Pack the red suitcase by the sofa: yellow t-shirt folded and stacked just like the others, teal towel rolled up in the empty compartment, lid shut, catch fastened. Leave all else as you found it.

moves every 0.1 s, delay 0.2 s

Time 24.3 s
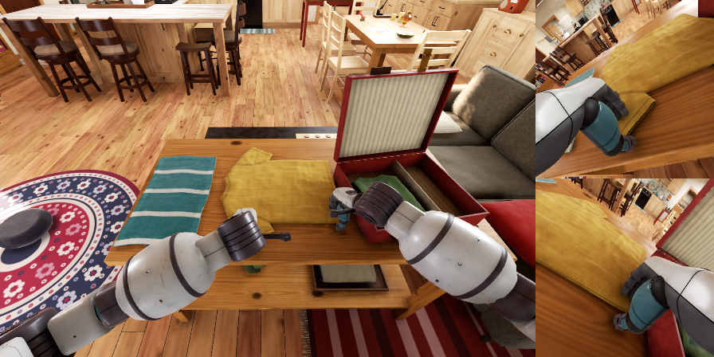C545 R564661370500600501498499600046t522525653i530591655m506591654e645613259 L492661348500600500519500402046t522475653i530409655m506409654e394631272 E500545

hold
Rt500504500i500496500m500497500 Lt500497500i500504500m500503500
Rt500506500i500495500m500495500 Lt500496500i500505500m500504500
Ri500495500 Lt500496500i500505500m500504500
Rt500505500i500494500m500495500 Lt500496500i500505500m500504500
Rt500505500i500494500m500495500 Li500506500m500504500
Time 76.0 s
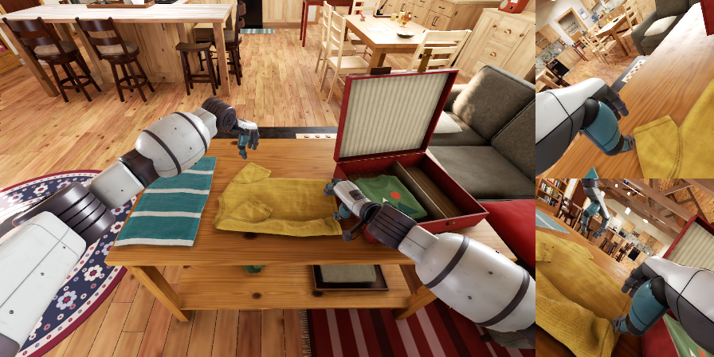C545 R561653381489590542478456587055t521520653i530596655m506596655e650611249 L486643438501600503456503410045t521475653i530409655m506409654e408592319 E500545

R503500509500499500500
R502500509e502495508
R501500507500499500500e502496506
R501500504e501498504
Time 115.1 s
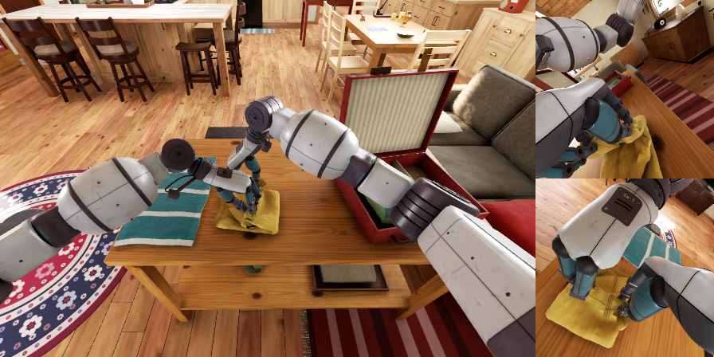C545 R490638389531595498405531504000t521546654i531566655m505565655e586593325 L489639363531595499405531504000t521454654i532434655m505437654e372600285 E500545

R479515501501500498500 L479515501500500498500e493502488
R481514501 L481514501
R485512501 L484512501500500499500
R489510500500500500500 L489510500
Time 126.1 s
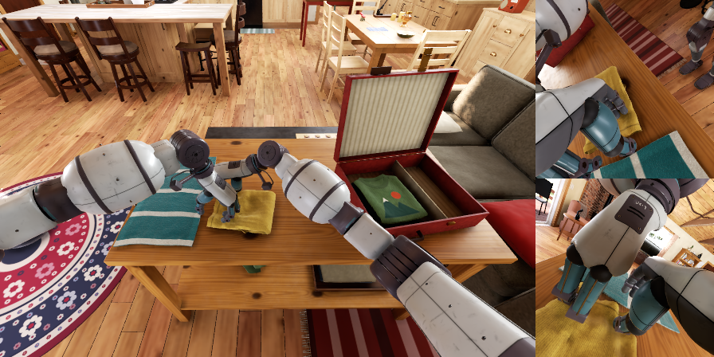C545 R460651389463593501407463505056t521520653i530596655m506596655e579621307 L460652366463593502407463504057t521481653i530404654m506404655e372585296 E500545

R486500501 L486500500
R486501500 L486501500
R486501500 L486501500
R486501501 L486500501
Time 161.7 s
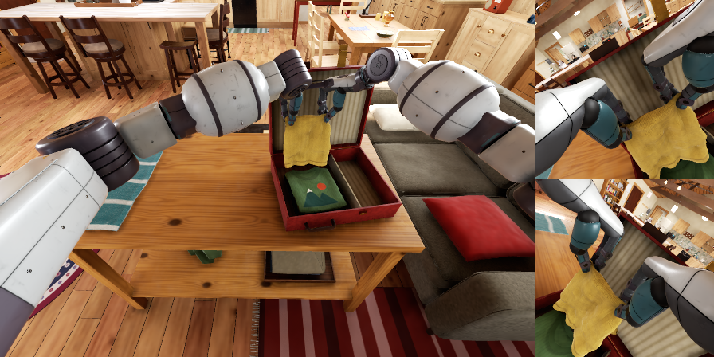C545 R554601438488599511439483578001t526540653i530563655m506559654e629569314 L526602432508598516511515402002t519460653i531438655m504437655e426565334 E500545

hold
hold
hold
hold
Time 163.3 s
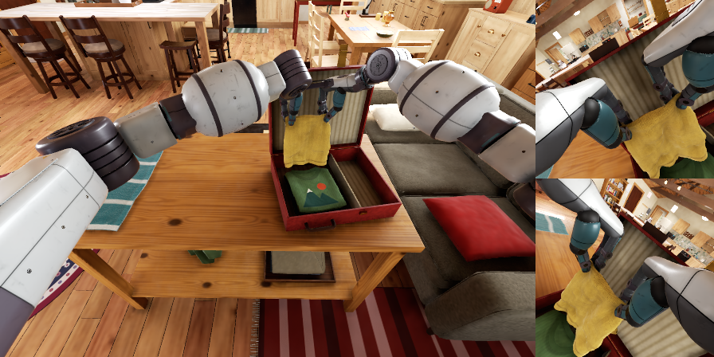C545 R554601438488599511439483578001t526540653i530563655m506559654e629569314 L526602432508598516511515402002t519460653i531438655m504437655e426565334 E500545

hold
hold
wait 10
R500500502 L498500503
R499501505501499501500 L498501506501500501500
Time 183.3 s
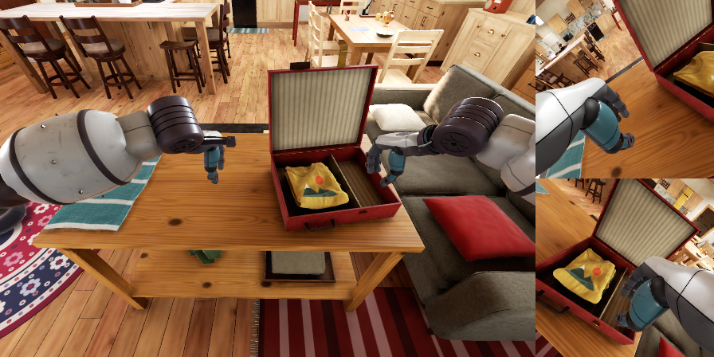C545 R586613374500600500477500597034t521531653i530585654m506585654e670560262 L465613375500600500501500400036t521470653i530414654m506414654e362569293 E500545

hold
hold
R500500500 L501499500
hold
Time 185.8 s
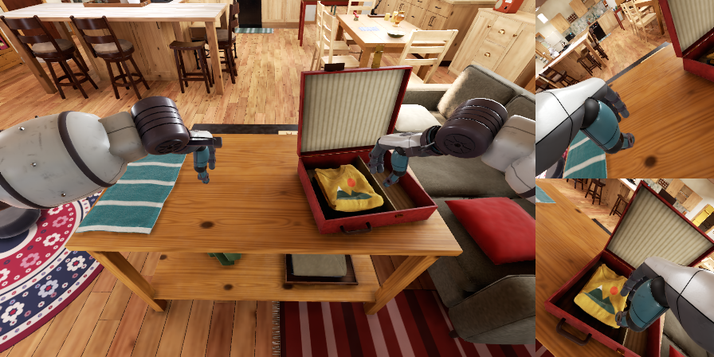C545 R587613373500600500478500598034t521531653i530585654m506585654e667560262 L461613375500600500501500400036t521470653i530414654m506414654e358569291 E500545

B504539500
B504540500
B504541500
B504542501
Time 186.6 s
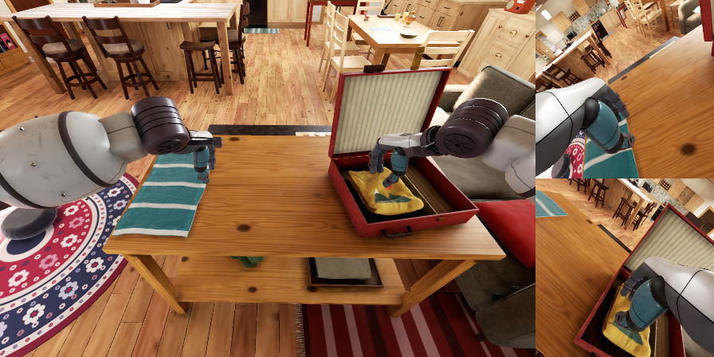C545 R587613373500600500478500598034t521531653i530585654m506585654e667560262 L461613375500600500501500400036t521470653i530414654m506414654e358569291 E500545

B504544500
B504544501
B505544501
B505544501
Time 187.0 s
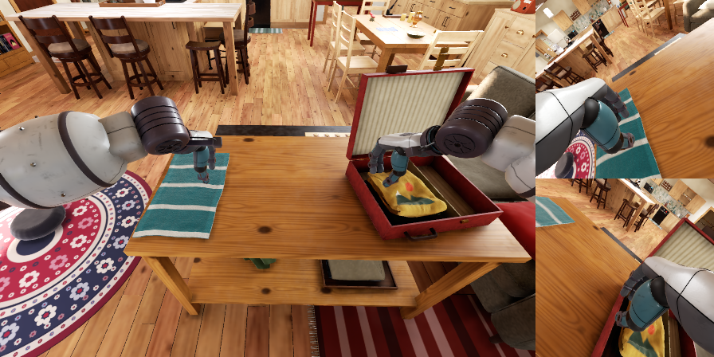C545 R587613373500600500478500598034t521531653i530585654m506585654e667560262 L461613375500600500501500400036t521470653i530414654m506414654e358569291 E500545

B505544500
B504543500
B504542500
B504541500
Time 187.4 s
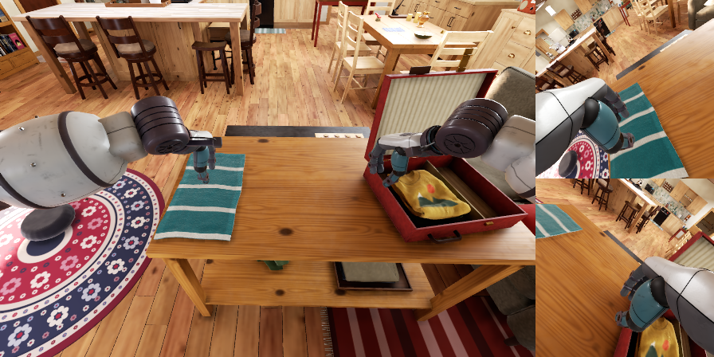C545 R587613373500600500478500598034t521531653i530585654m506585654e667560262 L461613375500600500501500400036t521470653i530414654m506414654e358569291 E500545

B504540500
B504539501
B504538501
B504537501
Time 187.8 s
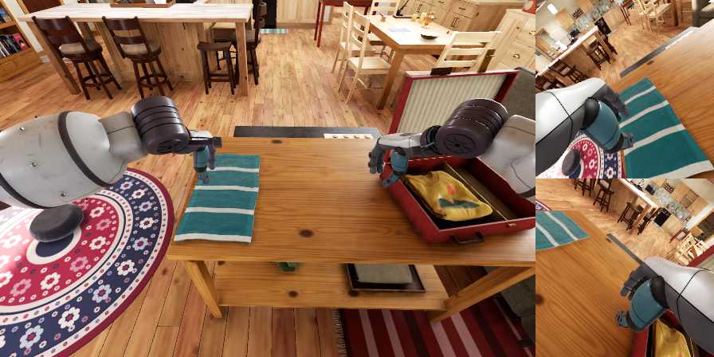C545 R587613373500600500478500598034t521531653i530585654m506585654e668560262 L461613375500600500501500400036t521470653i530414654m506414654e358569291 E500545

B504535500
B504533500
B503531500
B503530500
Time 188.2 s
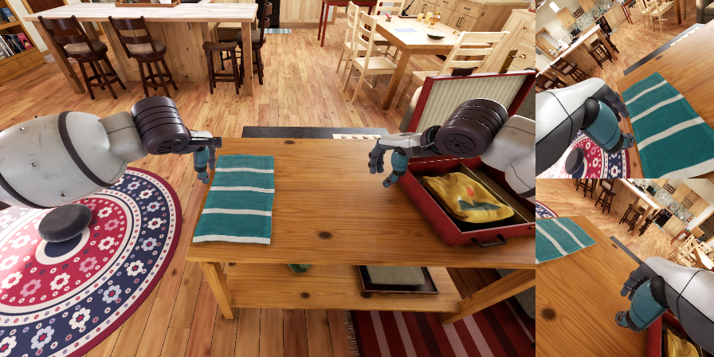C545 R587613373500600500478500598034t521531653i530585654m506585654e668560262 L462613375500600500501500400036t521470653i530414654m506414654e359569291 E500545

B503528500
B503526500
B502524501
B502522501
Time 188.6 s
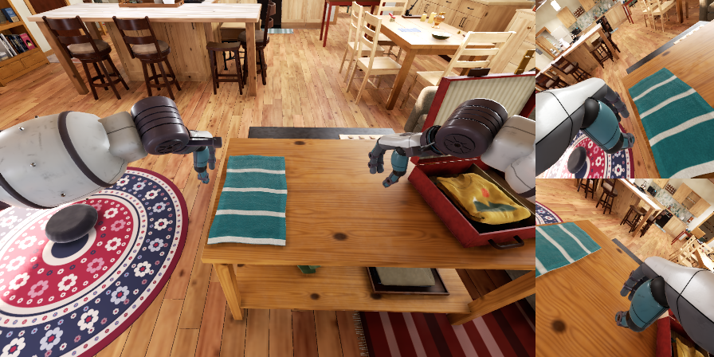C545 R587613373500600500478500598034t521531653i530585654m506585654e668560262 L462613375500600500501500400036t521470653i530414654m506414654e359569291 E500545

B502520500
B502517500
B502515500
B501513500
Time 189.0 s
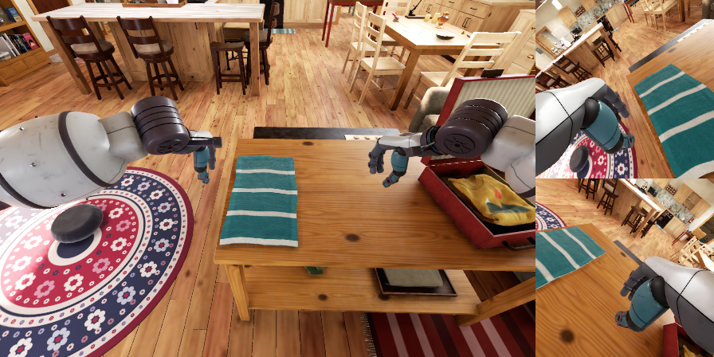C545 R587613373500600500478500598034t521531653i530585654m506585654e670560262 L462613375500600500501500400036t521470653i530414654m506414654e360569291 E500545

B501510500
B501508500
B501505500
hold
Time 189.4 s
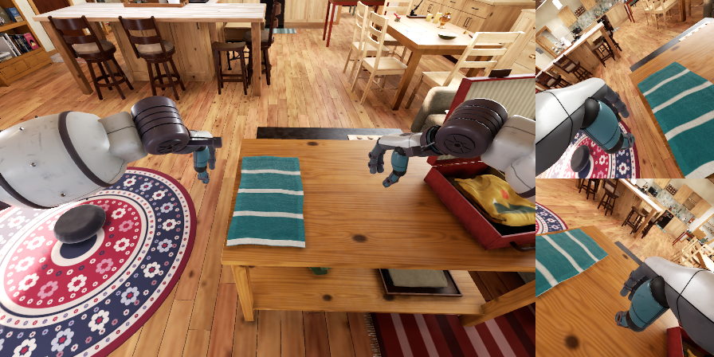C545 R587613373500600500478500598034t521531653i530585654m506585654e670560261 L462613375500600500501500400036t521470653i530414654m506414654e360569291 E500545

hold
hold
hold
hold
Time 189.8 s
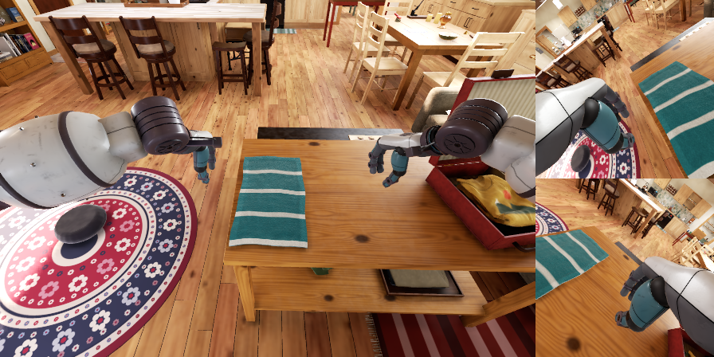C545 R587613373500600500478500598034t521531653i530585654m506585654e670560262 L461613375500600500501500400036t521470653i530414654m506414654e360569291 E500545

hold
R495501506 L503501505
R489501512 L507502511500501500500
R482503520500501500500 L512504519500502500500
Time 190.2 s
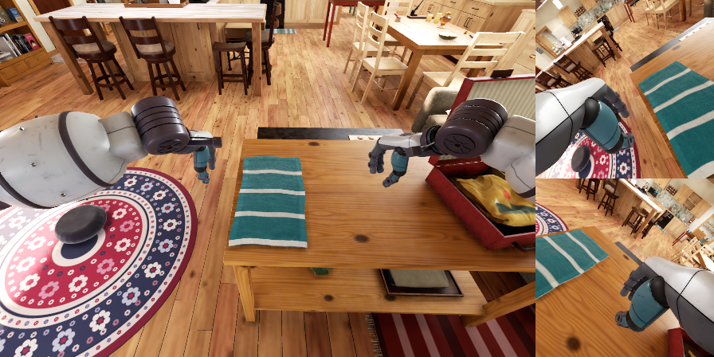C545 R587613373500600500478500598034t521531653i530585654m506585654e669561262 L462613375500600500501500400036t521470653i530414654m506414654e361569291 E500545

R477505526 L514505525500502500500
R472507531500501501500 L518507530500503499500
R470508534 L519509532500503499500
R469510535500501501500 L519512533501503499500e521505520
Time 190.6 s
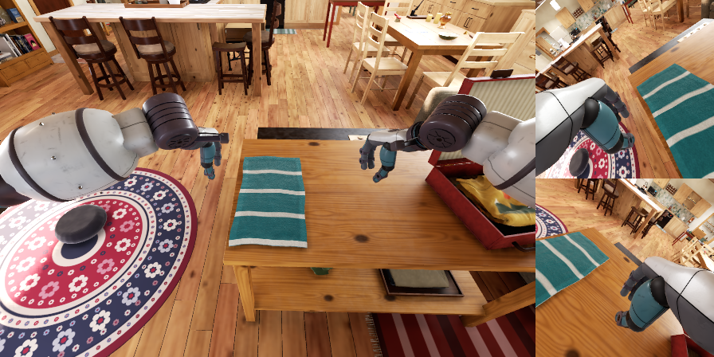C545 R580614380500600500479500598034t521531653i530585654m506585654e665565270 L465614381500600500499500400036t521470653i530414654m506414654e365571296 E500545

R469512535e472515537 L518513534501503499500
R470514535501502500500e471514535 L517514534501503499500
R470514535e471513533 L516514534501503499500
R471517535501501501500 L515517534501503499500
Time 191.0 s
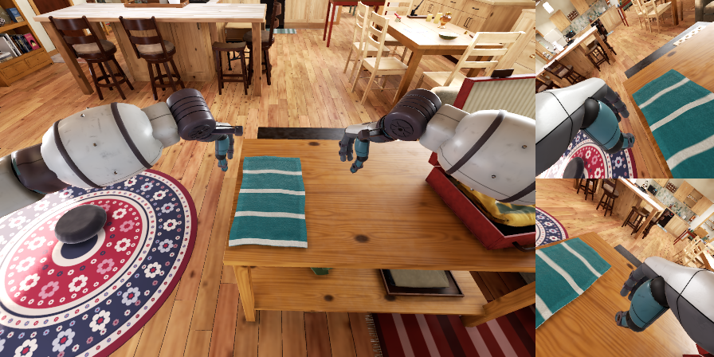C545 R567618395499600499480501598034t521531653i530585654m506585654e651573289 L474619396501600499494499400036t521470653i530414654m506414654e376573306 E500545

R472517535501501501500 L515518534501503499500
R472518535 L514518535501503499500
R472519534501502500500 L513520534501503500500
R474521534 L511521534501503499500
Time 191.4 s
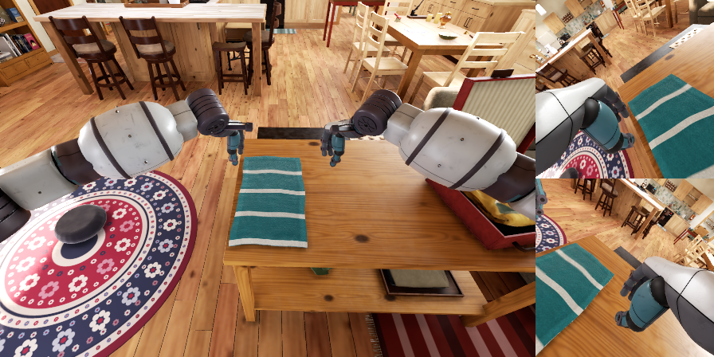C545 R555624409498600499482501598034t521531653i530585654m506585654e638579301 L480625410503600499490499401036t521470653i530414654m506414654e386576312 E500545

R474521535501501501500e466509524 L510522534501503499500e524506513
R475522535502501501500e466508523 L509523535501503499500e525505513
R476522535 L509524535502503500500e527505512
R477526533 L508526534e528508511
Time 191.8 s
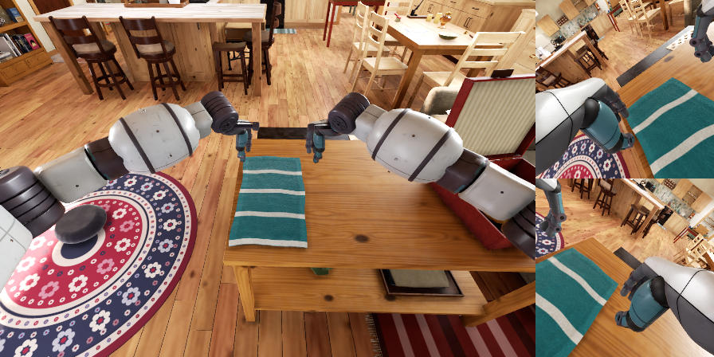C545 R544633423497600499484501599034t521531653i530585654m506585654e624583312 L485633423503600499486499401036t521470653i530414654m506414654e396579318 E500545

R478528532 L506528533e529509510
R479532530502499500500 L505531532e530511510
R481532530 L505532531502501500500e531510509
R485530526 L504530527e529509507
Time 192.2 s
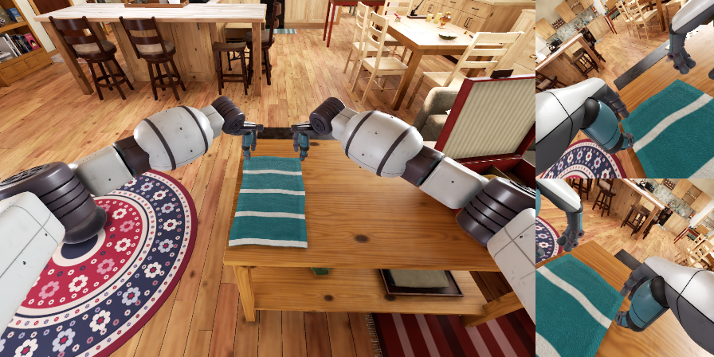C545 R534643436496600499484500599034t521531653i530585654m506585654e609587319 L488644437503600500483500401036t521470653i530414654m506414654e408582323 E500545

R488525522502500500500 L502526522e526507505
R492519516 L501520516e520506503
R494514510 L500514511e513504502
R498507505 L500507505e506502501
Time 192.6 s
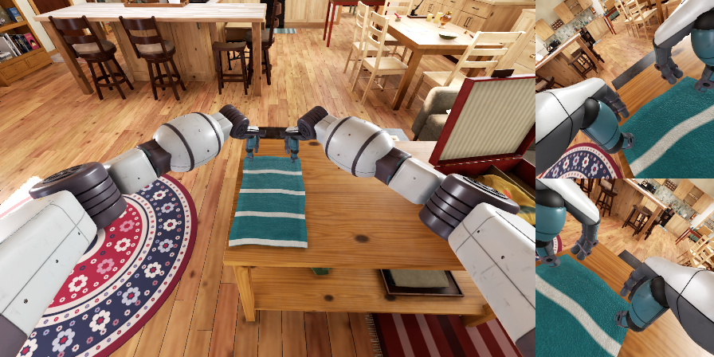C545 R528654446496600501483499599034t521531653i530585654m506585654e596589323 L489655447503600500482501402036t521470653i530414654m506414654e419585326 E500545

L500502502501500500500
L500499500
hold
hold
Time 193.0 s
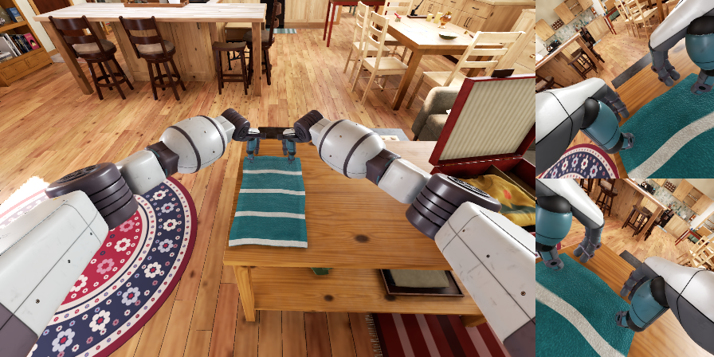C545 R527656448496600502483498599034t521531653i530585654m506585654e594590324 L490657449503600501482502402036t521470653i530414654m506414654e421585327 E500545

hold
R500501499 L500500500
L500500498
R500501498 L500501496
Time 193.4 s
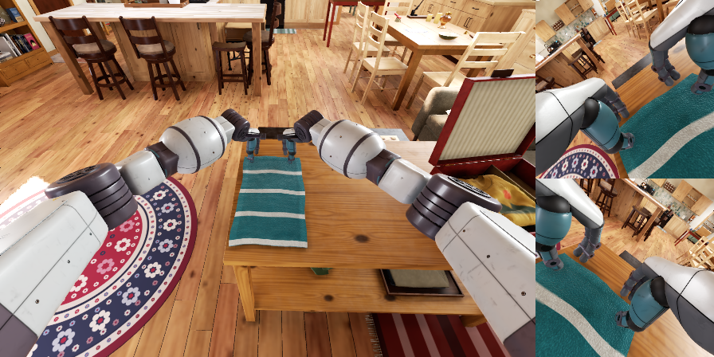C545 R527656448496600502483498599034t521531653i530585654m506585654e594590324 L489657449503600502482502402036t521470653i530414654m506414654e421585326 E500545

R499501497 L500502495
R499503496 L500503496
R500504496 L500503496
R501505498 L500504497
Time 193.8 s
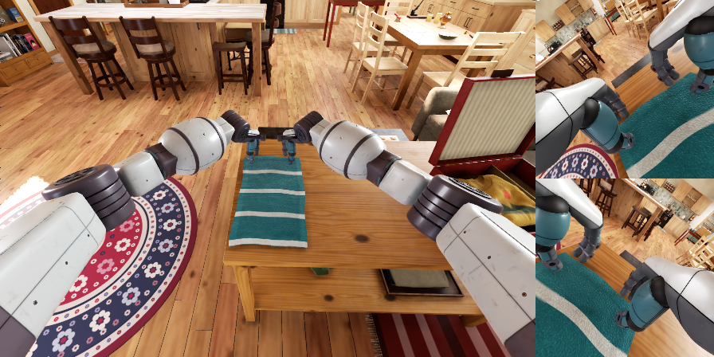C545 R527657447496600502483498599034t521531653i530585654m506585654e595590323 L489658447503600502482502402036t521470653i530414654m506414654e419586326 E500545

R501505499 L501505498
R500505500 L501506499
R500504500 L501505500
R500503500 L500504500
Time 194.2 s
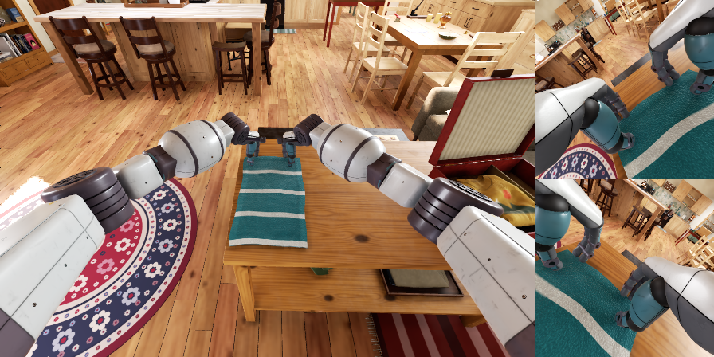C545 R527659446496600502483498599034t521531653i530585654m506585654e595591323 L490660447503600502482502402036t521470653i530414654m506414654e419587325 E500545

R500502500 L500503500
hold
Lt500496500i500502500m500501500
Lt501493499i500504500m500502500
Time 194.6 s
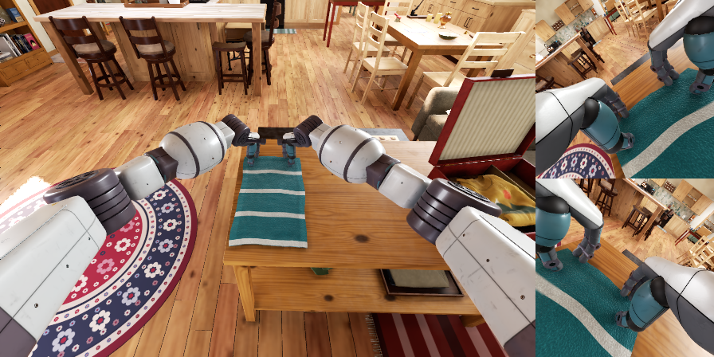C545 R527660446496600502483498599034t521531653i530585654m506585654e595592323 L490661447503600502482502402036t521470653i530414654m506414654e420587325 E500545

Rt500499500 Lt501492498i500504499
R500501500 Lt500495499m500502500
Lt500499500i500501500m500502500
Ri500501500m500501500 Lt499502501i500499501m500501500
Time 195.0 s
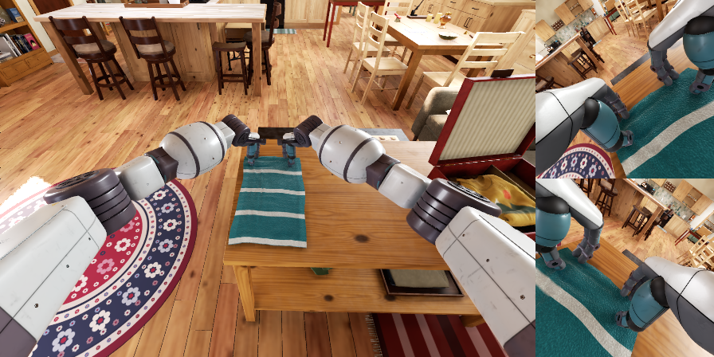C545 R527660446496600502483498599034t521531653i530585654m506585654e595592323 L490661447503600502482502402026t522463652i530418654m506417654e420587325 E500545

Rt500503500i500498500m500497500 Lt500493498i500505499m500503499
R500502499t500504500i500496500m500496500 L500501499t502480494i500514496m500508497
R500502498 L500501498t503470489i499520493m501511496
R500502497t500504500i500496500m500496500 L500501497t503475491i499516495m501510497
R500502497t500504500i500496500m500496500 L500501497i500510497m500507499
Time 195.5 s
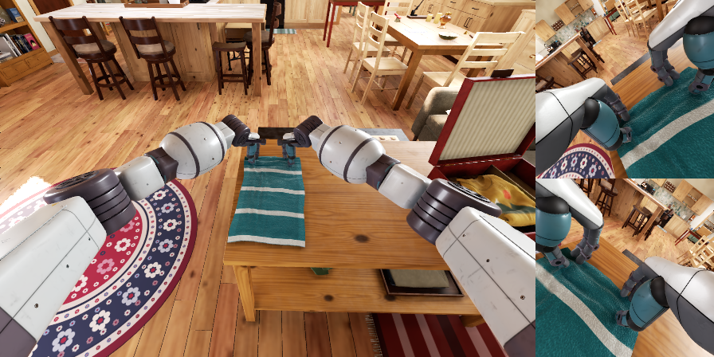C545 R527660446496600502483498599030t521533653i530583654m506583654e595592323 L490661446503600502482502402008t523452649i530427652m506422652e420588325 E500545

Ri500496500m500496500 L500501497t502488496i500511497m500504500
R500502498t501503500i500496500m500496500 L500500498t502487495i500513496m500504500
R500502497t501504500i500496500m500496500 L499500498t502485494i499514495m500505499
R500502497i500496500m500496500 L499500498t502484493i499515494m500506498
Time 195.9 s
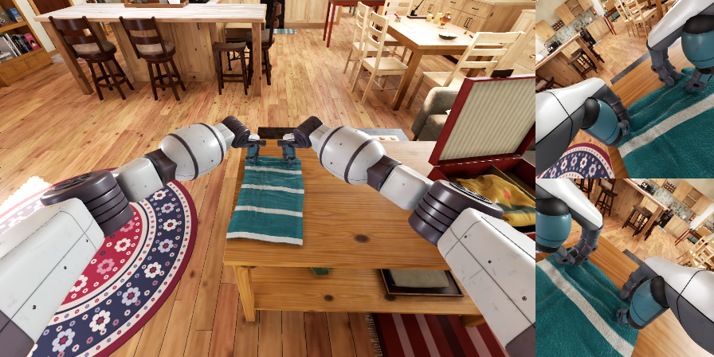C545 R527660445497600502483498599021t521537653i530579654m506578654e596592322 L490662445503600502482502402000t523443647i530431652m506430651e418588325 E500545

R500502497t501503500i500496500m500496500 L500500498t503483493i500516494m500506498
R500502497t500503500i500496500m500496500 L500500498
R500502497t500503500i500495500m500496500 L500501497t503482492i500517493m500506498
R500502497t500503500i500495500m500496500 L500501497m500506498
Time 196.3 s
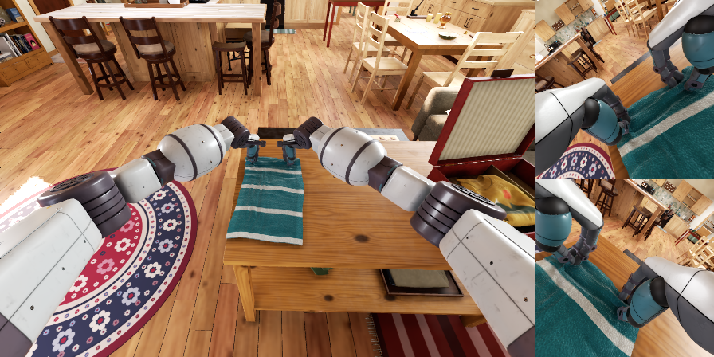C545 R527660444497600502483498599011t521541653i530574655m506573654e597593322 L490661444503600502482502402000t523443648i531431653m506432651e417588324 E500545

R500502497t500503500i500495500m500496500 L500500497t502481492i498518493
Rt500503501i500495500m500496501
R500502499i500494500m500496501 Lt503481491m501505498
R500502499t500504501i500494500m500495500 Lt503480491i500520492m501506498
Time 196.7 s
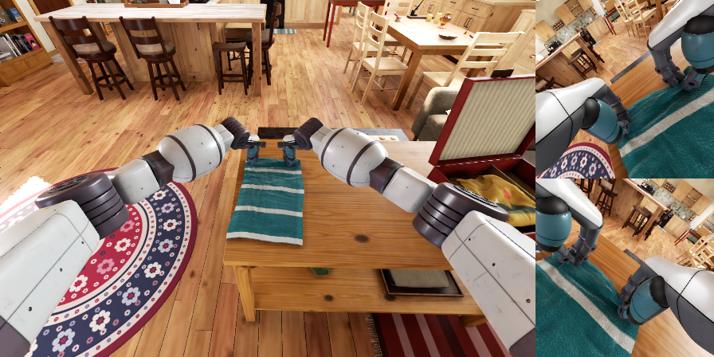C545 R527660443496600502483498599004t521545653i530569655m506569654e598593321 L489661443503600502482502402000t522443648i529431653m505434651e416589324 E500545

Rt500506500i500493499m500493499
Rt500508499i500493498
Rt501506498m500498499 Lt503479490i498520491m501507497
Rt502520493i499485494m500494496
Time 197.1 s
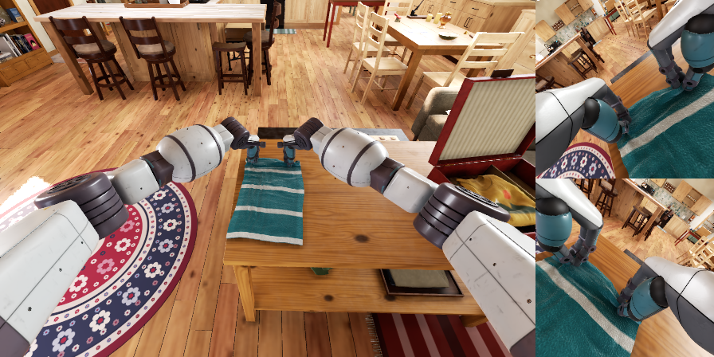C545 R527660443496600502483497599000t521545655i530566656m506564655e598593321 L489661443503600502482502402000t523443649i531432654m506434652e416589324 E500545

Rt504532487i498477490m501489494
Rt505540482i497472487m501487493 Lt503478489i499521491
hold
Rm501489494
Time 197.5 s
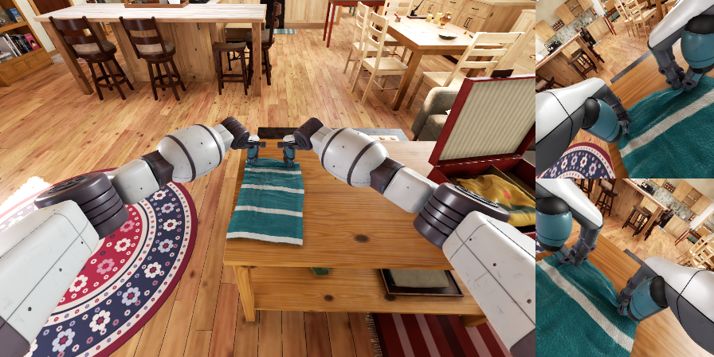C545 R527660443496600502483498599000t522547654i531565655m506562654e598593321 L489661443503600502482502402000t523443649i529431654m507435652e416589324 E500545

Lm500507497
hold
R500502500 L500501500
R500501500501500500500 L500500500501500500500
R500499500 L500498500
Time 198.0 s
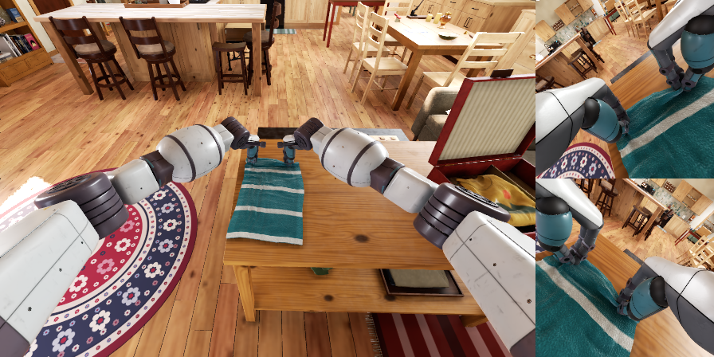C545 R527660443496600502483498599000t522547654i531564655m507561654e598593321 L489661443503600502482502402000t522443649i527431654m506435652e416589324 E500545

R500497500502500500500 L500496500502500500500
R500495500502500500500 L500494500502500500500
R500494499502500500500 L499494499502500500500
R500494499502500500500 L500494499502500500500
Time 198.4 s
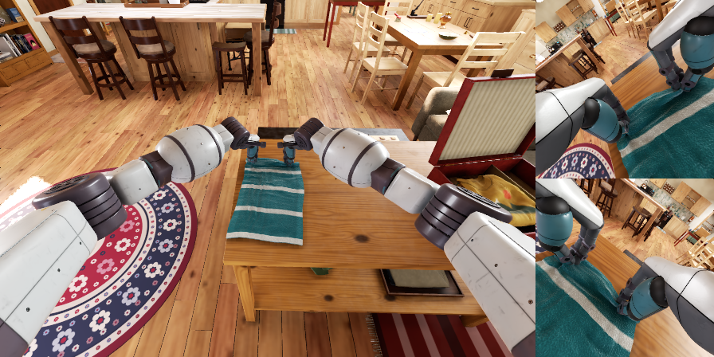C545 R527659442497600504483496599000t522547654i531564655m507561654e599593320 L490660443503600504482504402000t522443649i526431654m506436652e414589323 E500545

R500495500502500500500 L500495499502500500500
R500497500
R499498500501500500500 L500499500501500500500
hold
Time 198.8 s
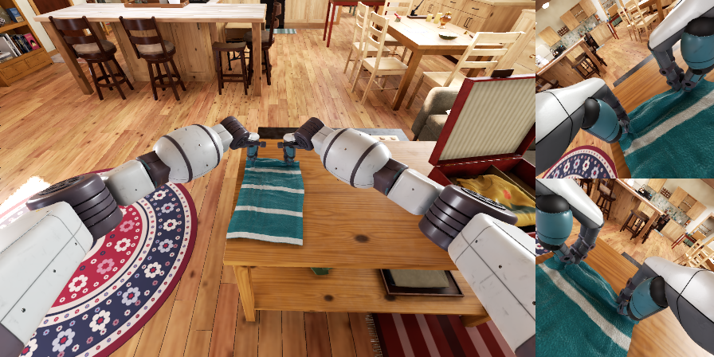C545 R527657442497600506483493598000t522547654i531564655m507561654e601593320 L490658442503600506482507402000t522443649i526431654m506436652e413589322 E500545

L500500500
hold
hold
R501494500 L500494500
R501486500499499500500 L501487500499500500500e497490503
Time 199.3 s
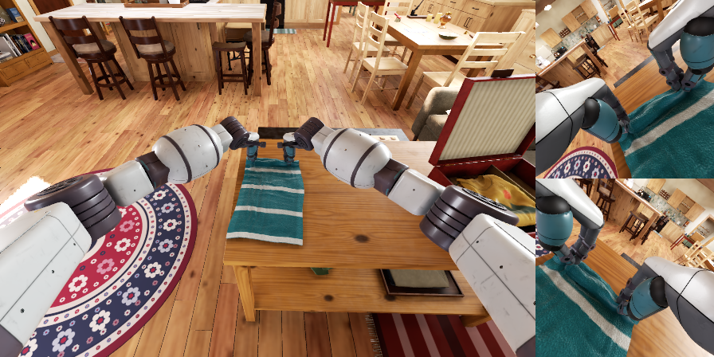C545 R527656442497600507483493598000t522547654i531564655m507561654e601593320 L489658443503600507482508402000t522443649i526431654m506436652e413589322 E500545

R501476501498500500500 L501476500498500500500
R501471500497500500500e504483506 L502471500497500500500
R502467500497500500500e505481507 L502466500496500500500
R504463501496500500500 L503462501496500500500
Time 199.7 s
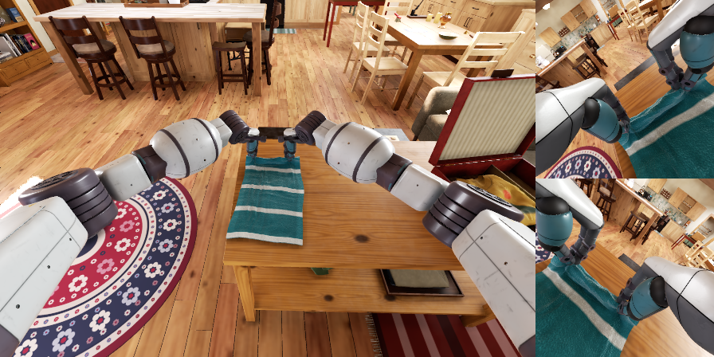C545 R527649442497600505483495598000t522547654i531564655m507561654e602590321 L490650442503600505482506402000t522443649i526431654m506436652e411584324 E500545

R504461501 L503460501497500500500
R504460501497500500500 L504461500497500500500
R504461500 L504460500
R504459501e506480505 L505459500e498480506
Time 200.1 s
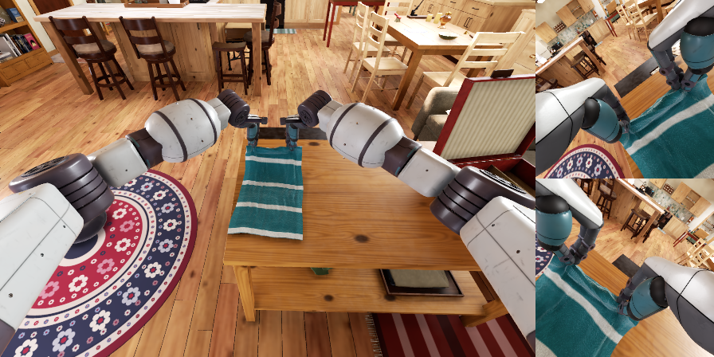C545 R528636442497600501483498599000t522547654i531564655m507561654e604584323 L491637443503600501482502402000t522443649i526431654m506436652e411579326 E500545

R504461501e507480504 L505461500e498480506
R505460501 L504461501500500500500e499480506
R505461501 L505461501e501481505
R506460501 L505460501
